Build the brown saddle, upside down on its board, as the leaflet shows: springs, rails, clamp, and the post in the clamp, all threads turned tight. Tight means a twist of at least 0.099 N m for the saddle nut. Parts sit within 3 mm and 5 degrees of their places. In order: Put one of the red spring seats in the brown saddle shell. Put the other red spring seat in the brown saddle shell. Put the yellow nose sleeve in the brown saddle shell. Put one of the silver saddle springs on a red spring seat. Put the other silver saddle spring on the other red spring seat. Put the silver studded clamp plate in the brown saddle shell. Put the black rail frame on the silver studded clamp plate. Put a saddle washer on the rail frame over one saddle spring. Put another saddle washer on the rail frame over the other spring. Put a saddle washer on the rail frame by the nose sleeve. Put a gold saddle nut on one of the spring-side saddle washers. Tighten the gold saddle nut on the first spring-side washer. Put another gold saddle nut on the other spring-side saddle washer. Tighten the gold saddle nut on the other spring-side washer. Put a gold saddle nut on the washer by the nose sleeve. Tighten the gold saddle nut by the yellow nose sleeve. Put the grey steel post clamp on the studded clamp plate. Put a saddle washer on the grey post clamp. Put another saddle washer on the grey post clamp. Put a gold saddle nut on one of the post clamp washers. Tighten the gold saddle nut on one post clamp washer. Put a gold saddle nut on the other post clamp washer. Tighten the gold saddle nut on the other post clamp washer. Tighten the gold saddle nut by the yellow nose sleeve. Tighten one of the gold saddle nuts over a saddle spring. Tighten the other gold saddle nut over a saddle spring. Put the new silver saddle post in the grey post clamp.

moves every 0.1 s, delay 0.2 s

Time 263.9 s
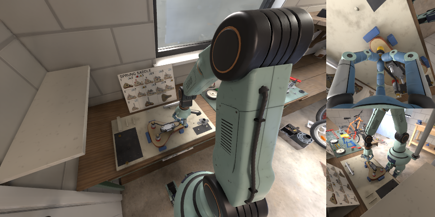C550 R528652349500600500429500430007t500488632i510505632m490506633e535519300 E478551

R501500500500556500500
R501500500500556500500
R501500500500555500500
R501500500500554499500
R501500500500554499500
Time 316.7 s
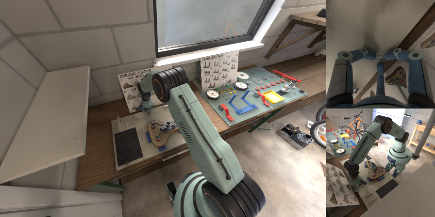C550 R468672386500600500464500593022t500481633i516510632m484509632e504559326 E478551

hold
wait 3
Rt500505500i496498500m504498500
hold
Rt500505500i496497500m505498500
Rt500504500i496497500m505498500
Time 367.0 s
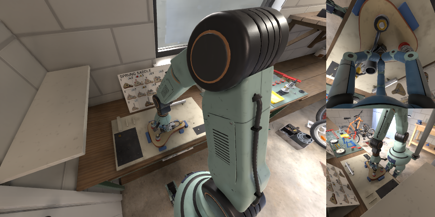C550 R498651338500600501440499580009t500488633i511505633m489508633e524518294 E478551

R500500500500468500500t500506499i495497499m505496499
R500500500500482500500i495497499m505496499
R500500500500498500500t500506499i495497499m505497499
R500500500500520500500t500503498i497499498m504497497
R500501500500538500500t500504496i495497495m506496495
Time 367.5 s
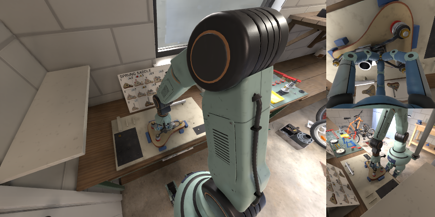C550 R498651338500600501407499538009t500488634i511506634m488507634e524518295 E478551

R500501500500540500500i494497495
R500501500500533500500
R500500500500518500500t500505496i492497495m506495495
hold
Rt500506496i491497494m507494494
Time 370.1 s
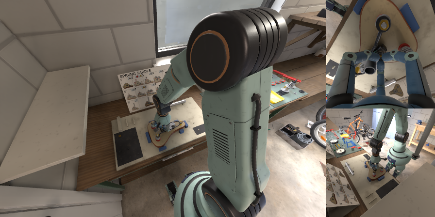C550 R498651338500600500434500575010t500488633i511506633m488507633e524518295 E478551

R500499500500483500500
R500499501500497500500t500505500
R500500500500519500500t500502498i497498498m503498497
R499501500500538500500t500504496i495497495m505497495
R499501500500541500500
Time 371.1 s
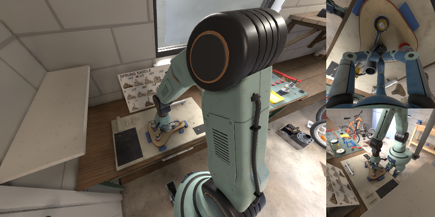C550 R498651338500600500444500583009t500488633i511506633m489507633e524518295 E478551

R500501500500460500500t500498500i502501500
R500500500500468500500t500506499i494497499m505497499
R500500500500483500500i494497499
R500500500500497500500
R500500500500520500500t500502498i497498497m503498497
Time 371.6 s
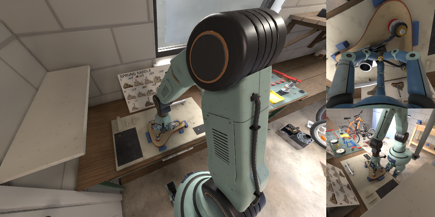C550 R498651338500600500410500543013t500487633i512507633m487508634e524518295 E478551

R500501501500538500500t500504496i495497495m506496495
R500501501500540500500
R500500500500531500500t500503498i496498497m504497497
R500500500500518500500t500501500i498499500m501499500
R500500500500503500500t500499501i501500501m499501501
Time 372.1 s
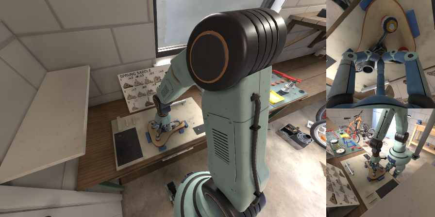C550 R498651338500600500432500573008t500489633i510506633m489507633e524518295 E478551

R500501500500480500500t500496500i503502500m497502500
R500501500500462500500t500496500i503502500
R500501500500461500500
R500500500500469500500t500506500i495497500m505497500
R500500500500483500500t500506499i495497499m505497499
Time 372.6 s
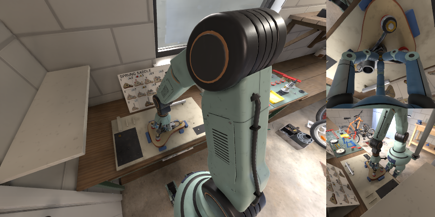C550 R498651338500600500423500563013t500486633i512507633m487508633e524518295 E478551

R500500500500497500500t500506499i495497499
R500500500500520500500t500503497i496498496m504498496
R500500500500538500500t500503496i495497495m505497495
R500501500500539500500
R500501500500531500500t500502498i496498497m503497497
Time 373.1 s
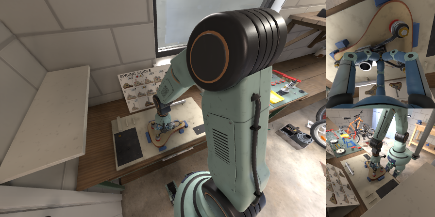C550 R498651338500600500413500549009t500488634i511506634m489507633e524518295 E478551

R500500500500518500500t500501500i498500500m501499500
R500500500500503500500t500499501i501502501m498501501
R500501500500480500500t500497501i503503501m497501501
R500501500500462500500
R500500500500461500500
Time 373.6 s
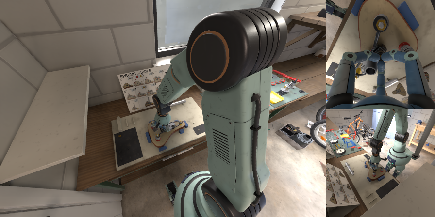C550 R498651338500600500443500582008t500489632i511505633m489507632e524518295 E478551

R500500500500469500500t500505500i495498500m504497500
R500500500500482500500
R500500500500497500500t500503500i495497499
R500500500500520500500t500503498i497498497m503498497
R500501501500538500500t500504496i495497495m506496495
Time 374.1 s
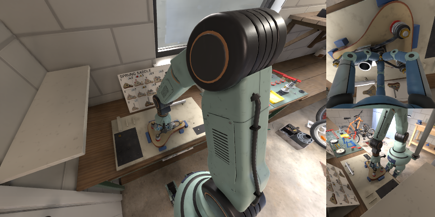C550 R498651338500600500408500538010t500488634i511506634m488507634e524518295 E478551

R500501500500541500500m505496495
R500501500500532500500t500503498i495498497m504497497
R500501500500518500500t500501500i498500500m501499500
R500501500500503500500t500499501i501501501m499500501
R500501500500480500500t500497500i502502500m497501500
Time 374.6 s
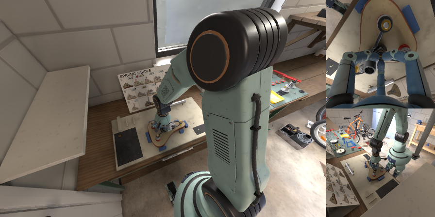C550 R498651338500600501440499580009t500488633i511505633m489508633e524518295 E478551

R500501500500462500500t500497500
R500501500500461500500i502501500
R500500500500468500500t500506499i495497499m504497499
R500500500500482500500t500506499i495497499
R500500500500497500500i495498500m504497500
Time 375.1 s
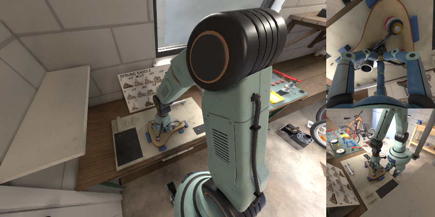C550 R498651338500600501415499552014t500485633i513507633m486508633e524518295 E478551

R500500500500520500500t500502498i497499498m502498498
R499500500500538500500t500504497i495497496m505497496
R499501500500539500500
R500501501500532500500
R500501501500518500500i495497496
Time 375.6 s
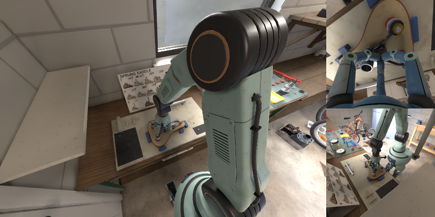C550 R498651338500600501422499563008t500489633i510505633m489507633e524518295 E478551

Rt500504497i494497495m506497496
hold
Rt500506497i493496495m507496495
Rt500504497i494497496m506497496
Rt500501499i498499499m502499499
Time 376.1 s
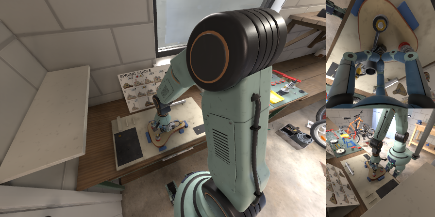C550 R498651338500600501445499583008t500489632i510505633m489506632e524518295 E478551

R501500500500497500500t500499500i501500500m499501500
R501500500500480500500t500497500i502501500m498502500
R500500500500462500500i502501500
R500500500500461500500m499500500
R500500500500469500500t500505500i499500500m504498500
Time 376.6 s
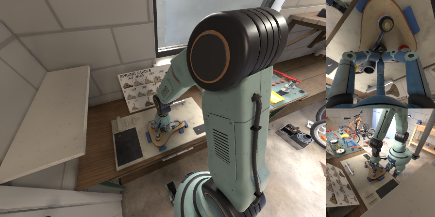C550 R498651338500600501428499570011t500487632i511506633m488507632e524518295 E478551

R500500500500483500500t500505500i499500500
R500500500500497500500t500505500m504498500
R500501500500520500500t500502498i497498498m503498497
R499501500500538499500t500506495i491495494m509494493
R499501500500540499500t500510492i486492489m513491488
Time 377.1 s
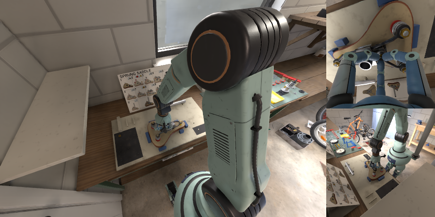C550 R498651338499600501410499543009t500489634i511507633m489507634e524518295 E478551

R500501500500532500500t500509494i488494491m511493491
R500501500500518501500t500503498i496498497m504498497
R500501500500503500500t500499500i501501500m499501500
R500501500500480500500t500497500i502501500m498502500
R500501500500462500500
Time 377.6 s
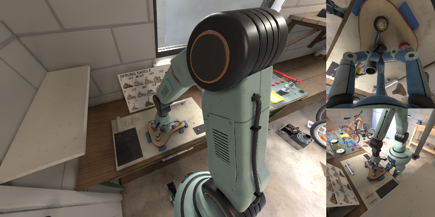C550 R498651338500600501444499583009t500488633i511506633m489507633e524518295 E478551

R500500500500461500500
R500500500500469500500t500505500i496498500m504496500
R500500500500482500500m504496500
R500500500500498500500t500505500i495498500m504496500
R500500500500520500500t500501499i499500499m501499499
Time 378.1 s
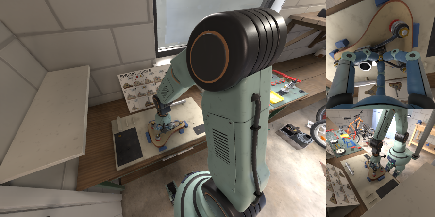C550 R498651338500600501408500540010t500488633i512506633m488507633e524518295 E478551

R500501500500538500500t500504496i495497496m506496495
R500501500500540500500
R500501500500531500500t500503498i496498497m504497497
R500501500500517500500t500501500i499499500m501499500
R500501500500503500500t500499501i501501501m499501501
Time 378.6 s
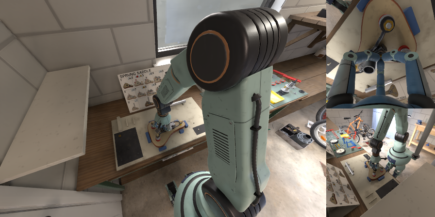C550 R498651338500600501432499574008t500489633i510506633m489506633e524518295 E478551

R500501500500481500500t500496500i503502500m497502500
R500501500500462500500t500496500
R500501500500460500500
R500500500500468500500t500505500i496497500m505497500
R500500500500483500500i496497500m505497500
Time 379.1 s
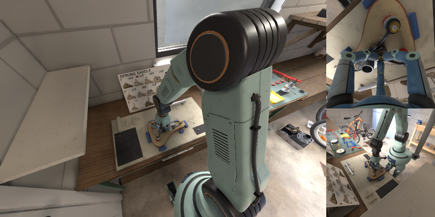C550 R498651338500600501418499557014t500486633i513507633m487508633e524518295 E478551

R500500500500498500500i495497500
R500500500500520500500t500502498i497498498m504498497
R500501500500538500500t500504496i495497495m506496494
R500501500500540500500m506496495
R500501500500533500500t500503498i495499497m504497497
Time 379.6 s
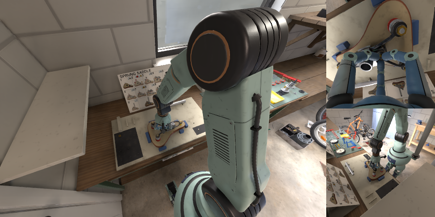C550 R498651338500600501417499555009t500488633i511506634m489507634e524518295 E478551

R500500500500518500500t500501500i498500500m501499500
R500500500500502500500t500499501i500501501m499500501
R500501500500481500500t500496501i502502501m497501501
R500501500499463500500
R500501500499460500500i502501500
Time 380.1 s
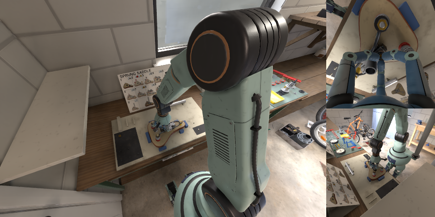C550 R498651338500600501440499580010t500488633i512505633m489508633e524518295 E478551

R500500500500468500500t500507499i494497499m506496499
R500500500500482500500t500507499m506496499
R500500500500497500500t500506499
R500500500500520500500t500503498i496498497m505497496
R499501500500538500500t500504496i494497494m507496494
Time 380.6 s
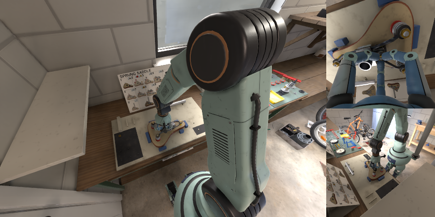C550 R498651338500600500408500538008t500489634i511506634m489507635e524518295 E478551

R499501500500540500500
R500501500500532500500t500503497i495498496m505497496
R500500500500518500500t500501500i499499500m502499499
R500500500500502500500t500499501i501500501m499501501
R500500500500480500500t500496501i503501501m497502501
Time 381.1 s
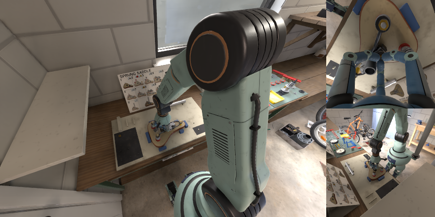C550 R498651338500600500443500582008t500489633i510506633m489506634e524518295 E478551

R500501500500462500500t500495501i504502501m496503501
R500501500500460500500
R500500500500469500500t500507499i494497499m507496498
R500500500500482500500t500507499m507496498
R500500500500497500500t500507499i493497498m506496498
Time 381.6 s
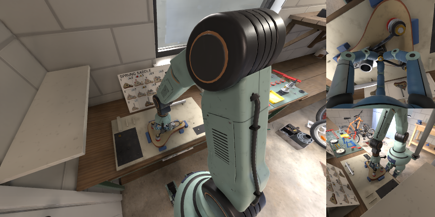C550 R498651338500600500412500547016t500485634i514507634m486509635e524518295 E478551

R500500500500520500500t500503497i495498496m505497496
R500501500500538500500t500505496i494497494m507495494
R500501500500540500500t500504496
R500501500500532500500t500503497i495498496m505496496
R500501500500519500500t500501499i498499499m501499499
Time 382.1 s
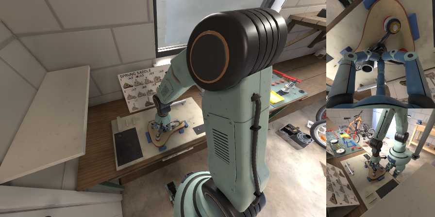C550 R498651338500600500427500568009t500489634i511505634m489508634e524518295 E478551

R500501500500502500500t500499501i500501501m498500501
R500501500500480500500t500497501i502502501m496502501
R500501500500462500500t500496501i503503501
R500501500500460500500
R500500500500468500500t500507498i493497498m506495498
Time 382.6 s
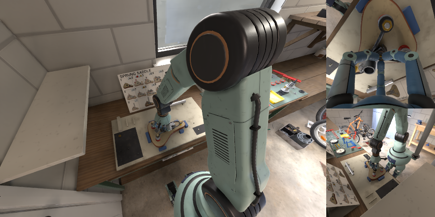C550 R498651338500600500429500570012t500487634i512506634m487508634e524518295 E478551

R500499500500482500500t500507498i493497498m506495498
R500500500500497500500t500506499i493497498m506496498
R500500500500520500500t500503498i496498497m504497497
R500501500500538500500t500504497i494496495m506496495
R500501501500539500500t500504496
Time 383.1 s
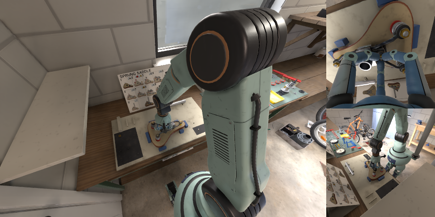C550 R498651338500600500410500543008t500489634i510506634m489507634e524518295 E478551

R500501501500531500500
R500501500500518500500i493496495m507496495
Rt500505496i493495494
R500500500500501500500t500506496i492495494m508496494
Ri492494493m509496494
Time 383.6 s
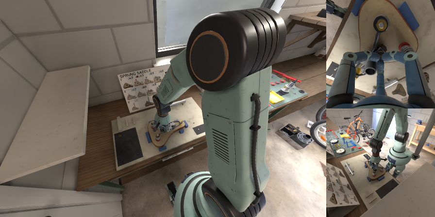C550 R498651338500600500444500583008t500489633i510506634m489506633e524518295 E478551

Rt500507496i491494493m510496493
Rt500505497i493495495m508497495
R501501501t500502499i498498498m503499498
R501501501500497500500t500499500i501500500m499500500
R501501501500480500500t500496500i503502500m497502500
R500501501500462500500
R500501500500460500500m498501500
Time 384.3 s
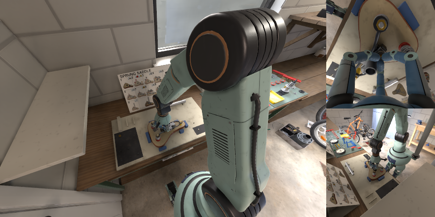C550 R498651338500600500444500583007t500489633i510506633m489506633e524518295 E478551

R500501500500468500500t500505500i499499500m505497500
R500500500500482500500i499499499m505497499
R500500500500497500500m505497499
R500500500500520500500t500502498i496497497m504498497
R499501500500538500500t500503496i494496496m505498495
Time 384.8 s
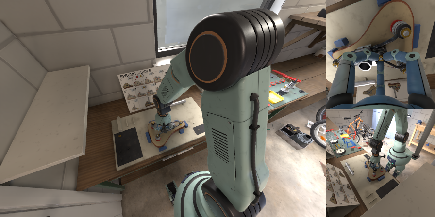C550 R498652338500600500408500538010t500488634i512508633m488506634e524518295 E478551

R499501500500539500500
R500501500500533500500t500502498i496499498m503498497
R500501500500518500500t500501500i499500500m501499500
R500501500500502500500t500499501i502502500m498500501
R500501500500480500500t500497502i503503501m497501502
